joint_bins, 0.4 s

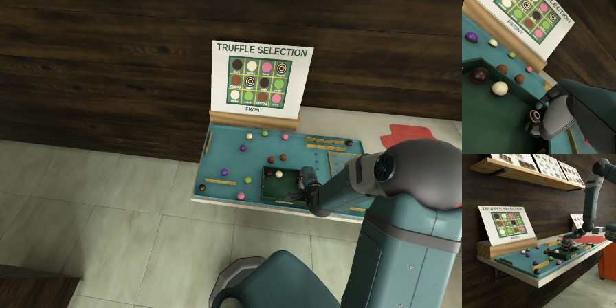R joints -41 45 130 -47 3, 422 343 36, 17 19 -97, 75 61 26, 20, tips 15 22 124, 16 71 126, 6 43 73. Torso joints 710. Base. Head 55 58. Camera -20 229 797, 30 43 -85, 82 -57 0

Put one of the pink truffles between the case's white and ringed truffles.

127 153 133 49 120 52 128 128 128 128 128 128 128 128 128 128 128 128 128 128 128
